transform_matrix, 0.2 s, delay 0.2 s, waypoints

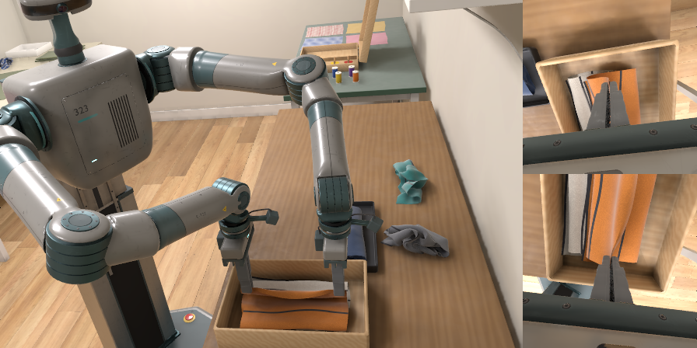R 511 14 85, 0 0 -100, 50 -87 0, 3. L 700 123 84, 0 0 -100, 50 -87 0, 3. Base. Camera 1180 -570 895, -60 62 -50, 76 63 -13
right matrix: 0.866 0.500 -0.003 0.511 0.500 -0.866 0.000 0.014 -0.003 -0.002 -1.000 0.085; gripper: 0.003
left matrix: 0.867 0.498 -0.005 0.700 0.498 -0.867 -0.003 0.123 -0.006 0.000 -1.000 0.084; gripper: 0.003
base: 0.000 0.000 0.000

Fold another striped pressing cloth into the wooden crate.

right matrix: 0.867 0.499 -0.001 0.526 0.499 -0.867 0.000 -0.012 -0.001 -0.001 -1.000 0.050; gripper: 0.000
left matrix: 0.868 0.497 0.004 0.715 0.497 -0.868 0.003 0.097 0.005 -0.001 -1.000 0.049; gripper: 0.005
base: 0.000 0.000 -0.001
